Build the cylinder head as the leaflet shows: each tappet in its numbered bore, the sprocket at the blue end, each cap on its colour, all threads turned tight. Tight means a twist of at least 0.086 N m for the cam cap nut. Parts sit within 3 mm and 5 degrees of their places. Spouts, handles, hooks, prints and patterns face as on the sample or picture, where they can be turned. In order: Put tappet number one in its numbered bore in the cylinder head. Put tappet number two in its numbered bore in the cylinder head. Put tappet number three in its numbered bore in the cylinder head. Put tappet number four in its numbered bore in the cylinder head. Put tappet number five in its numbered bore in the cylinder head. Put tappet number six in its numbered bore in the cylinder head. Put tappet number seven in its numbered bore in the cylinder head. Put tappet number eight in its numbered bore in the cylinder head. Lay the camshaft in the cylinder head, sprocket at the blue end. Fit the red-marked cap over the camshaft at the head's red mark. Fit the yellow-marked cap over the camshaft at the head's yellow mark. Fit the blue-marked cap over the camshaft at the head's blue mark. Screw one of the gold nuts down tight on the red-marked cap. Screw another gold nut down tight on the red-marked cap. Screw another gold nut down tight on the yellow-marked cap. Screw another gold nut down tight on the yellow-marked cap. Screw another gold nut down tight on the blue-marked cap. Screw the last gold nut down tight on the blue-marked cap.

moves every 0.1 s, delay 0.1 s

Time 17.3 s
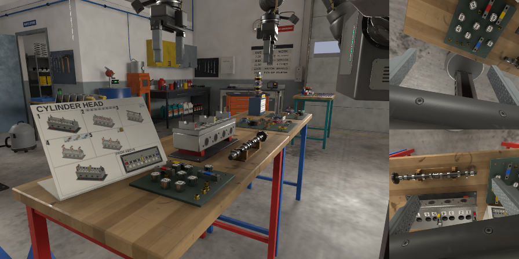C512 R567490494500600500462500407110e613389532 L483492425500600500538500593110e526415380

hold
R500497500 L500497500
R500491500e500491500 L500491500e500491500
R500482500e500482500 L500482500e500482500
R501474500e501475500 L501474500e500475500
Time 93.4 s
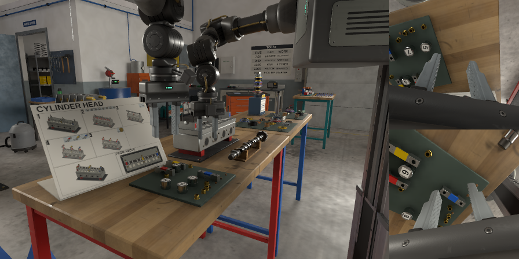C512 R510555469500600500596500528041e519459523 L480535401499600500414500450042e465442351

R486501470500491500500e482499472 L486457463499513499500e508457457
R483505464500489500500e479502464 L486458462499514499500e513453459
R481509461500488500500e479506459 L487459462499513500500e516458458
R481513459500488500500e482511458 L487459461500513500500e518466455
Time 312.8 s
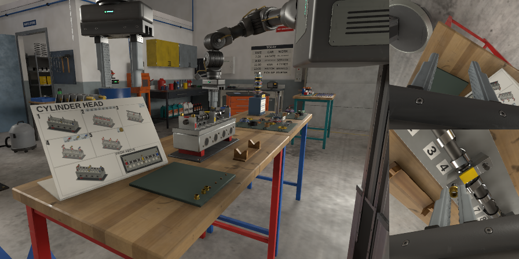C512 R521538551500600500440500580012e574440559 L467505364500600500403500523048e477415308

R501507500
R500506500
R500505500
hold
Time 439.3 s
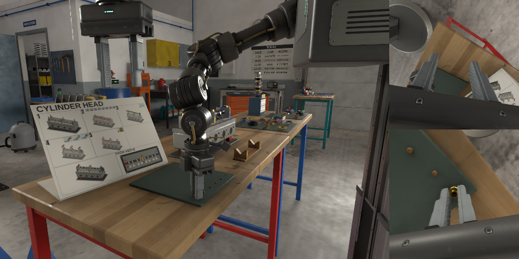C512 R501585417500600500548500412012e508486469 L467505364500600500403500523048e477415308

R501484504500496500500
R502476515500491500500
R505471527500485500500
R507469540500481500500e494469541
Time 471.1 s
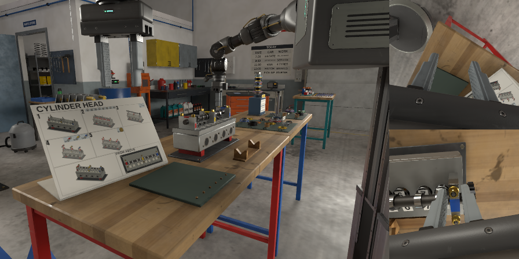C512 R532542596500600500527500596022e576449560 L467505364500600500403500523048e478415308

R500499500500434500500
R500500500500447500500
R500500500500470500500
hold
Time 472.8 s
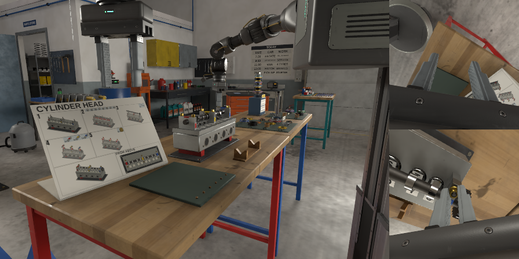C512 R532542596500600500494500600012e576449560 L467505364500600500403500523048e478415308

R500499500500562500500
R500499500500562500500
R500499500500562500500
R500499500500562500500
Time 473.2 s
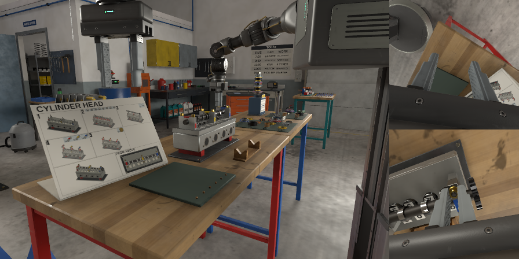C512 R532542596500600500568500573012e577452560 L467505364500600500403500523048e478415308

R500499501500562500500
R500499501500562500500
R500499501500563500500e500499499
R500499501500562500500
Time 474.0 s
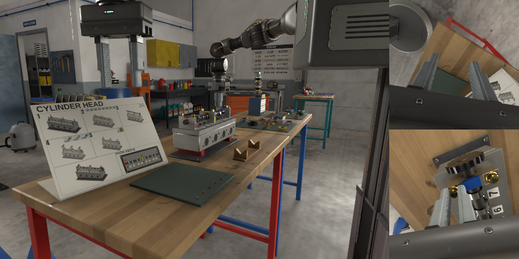C512 R532542596500600500569500427012e577455560 L467505364500600500403500523048e478415308

R501500501500562500500
R501500500500562500500e501499501
R501500500500562500500
R501500500500561500500e500497501
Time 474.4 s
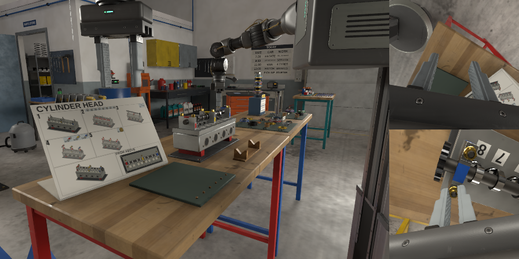C512 R532542596500600500494500400012e577455560 L467505364500600500403500523048e478415308

R501500500500562500500
R501500500499557500500
R501500500499549500500e499501500
R501499500500539500500
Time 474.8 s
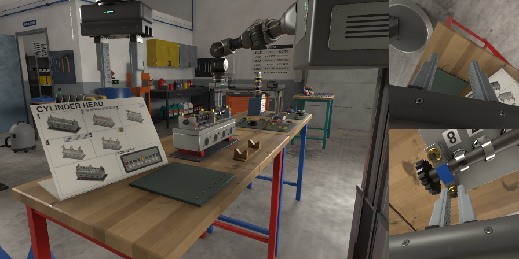C512 R532542596500600500425500433012e577455560 L467505364500600500403500523048e478415308

R501499500500530500500
R501499500500521500500
hold
hold
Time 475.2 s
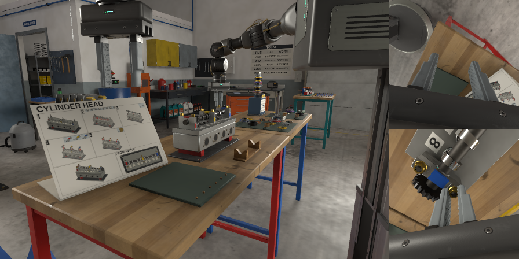C512 R532542596500600500407500464012e577455560 L467505364500600500403500523048e478415308

hold
R500499500500501500510
hold
hold
hold
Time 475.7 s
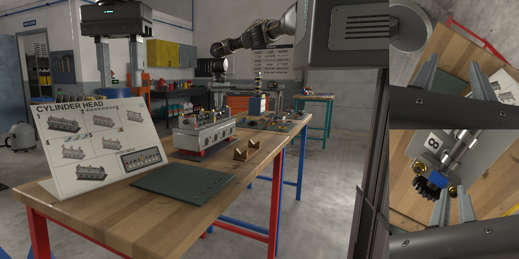C512 R532542596500600500406500466016e577455560 L467505364500600500403500523048e478415308

R500499499e500495500
R500491499500498500500e501489501
R501483499500497500500e504486500
R503481498500496500500e507487500
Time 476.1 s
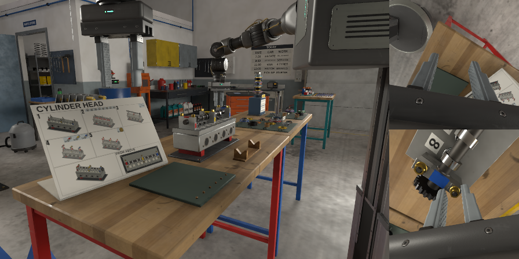C512 R532541596500600500406500465022e577453560 L467505364500600500403500523048e478415308

R507485496500494500500e512489503
R515489491500491500500e522490502
R522492487500488500500
R526498485500487500500
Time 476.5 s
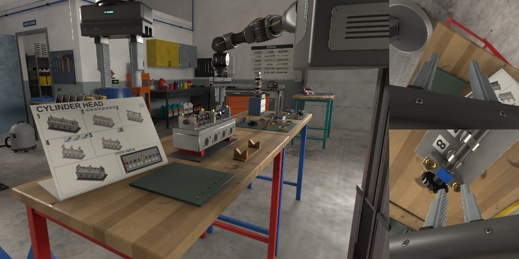C512 R534535594500600500409500458022e582449561 L467505364500600500403500523048e478415308

R524504486500487500500
R517508490500490500500
R510511494500492500500
R504516497499495499500
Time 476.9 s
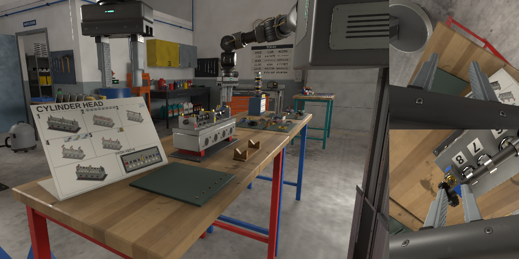C512 R543536589499600501417500444022e594449562 L467505364500600500403500523048e478415308

R502519498499496499500
R500514499
hold
R500501500
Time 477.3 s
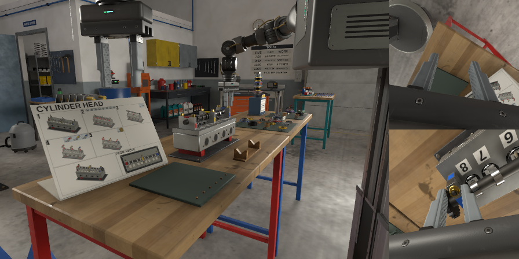C512 R544542588500600500421500439022e594451562 L467505364500600500403500523048e478415308

hold
hold
R500500500500500500478
hold
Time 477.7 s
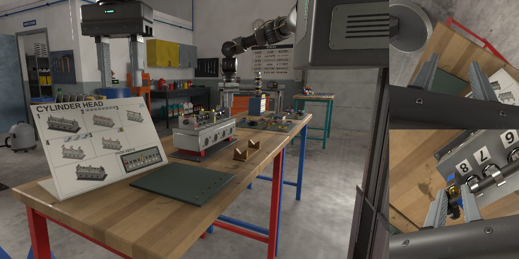C512 R544542588500600500421500439022e594451562 L467505364500600500403500523048e478415308

hold
hold
hold
hold
R500499500501503500500
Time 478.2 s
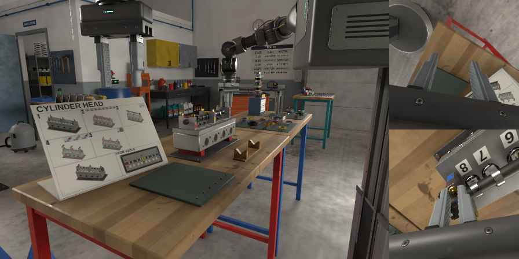C512 R544542588500600499421500439012e594451562 L467505364500600500403500523048e478415308

R500499500501510500500
R500499500500514500500
R500499500500515500500
R500499500500511500500
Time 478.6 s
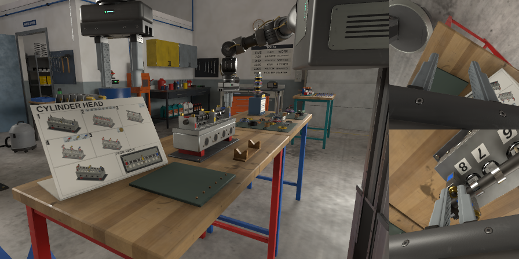C512 R544542588500600500415500447012e594451562 L467505364500600500403500523048e478415308

hold
hold
R500499500500501500500
hold
R500499500500501500528
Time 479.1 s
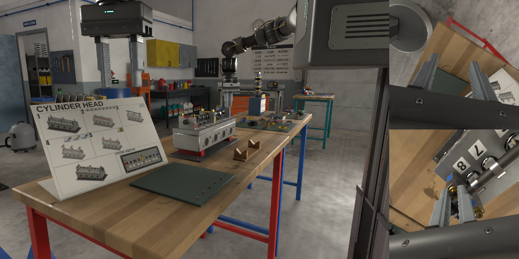C512 R544542588500600500410500456012e594452562 L467505364500600500403500523048e478415308

hold
hold
hold
hold
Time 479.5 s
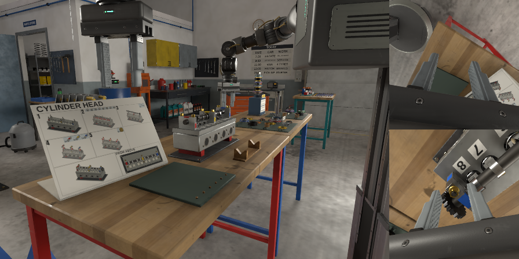C512 R544542588500600500410500456040e594451562 L467505364500600500403500523048e478415308

hold
R501498500
R501488500500498500500
R500475500500495500500
R498460498500487501500
R498452497500481500500e505480499
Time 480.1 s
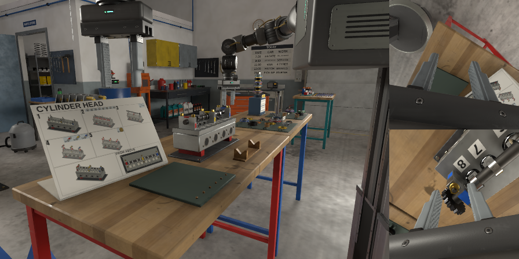C512 R544538589500600500411500454040e595450562 L467505364500600500403500523048e478415308

R496457494500480500500e501476499 Le500499500
R494469491500485500500e497475498
R493484489500489499500
R492492489500492499500
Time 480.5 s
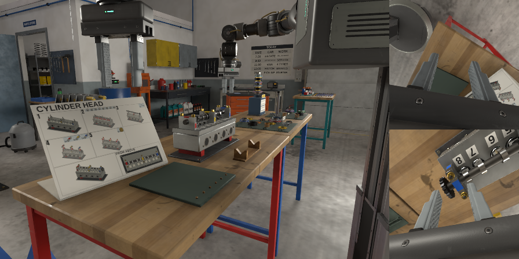C512 R543522587499600500424499435040e596443562 L467505364500600500403500523048e478415308

R492500490500493500500
R493504490500494500500
R495507492500495500500
R496508495500495500500
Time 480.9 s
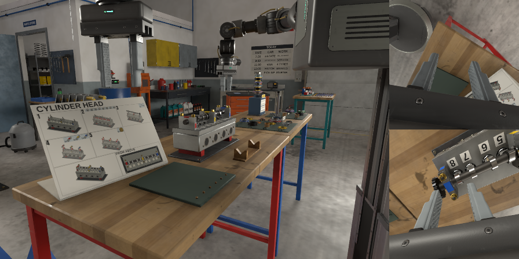C512 R540521583500600500431500428040e595441562 L467505364500600500403500523048e478415308

R498506498
hold
hold
hold
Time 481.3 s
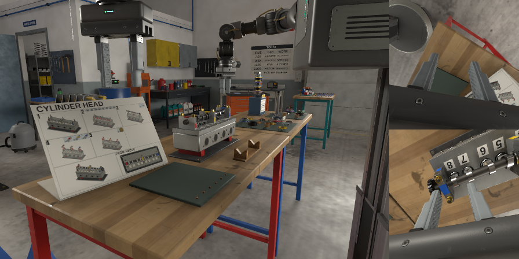C512 R539523581500600500434500425040e594441562 L467505364500600500403500523048e478415308

hold
hold
hold
hold
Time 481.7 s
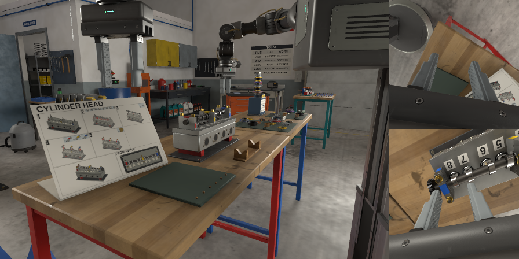C512 R539523581500600500434500425040e594441562 L467505364500600500403500523048e478415308

hold
hold
hold
hold
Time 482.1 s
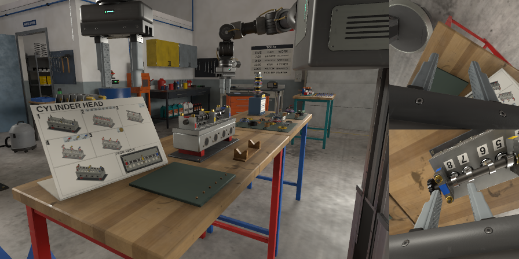C512 R539523581500600500434500425040e594441562 L467505364500600500403500523048e478415308

done
